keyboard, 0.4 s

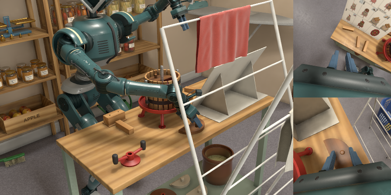R 185 729 1280, 47 84 27, 48 0 -88, 42. L 205 446 1892, 36 90 -23, -54 0 -84, 23. Base. Camera 768, -2 42 91, 100 5 0

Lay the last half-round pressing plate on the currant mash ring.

R> f3 x40
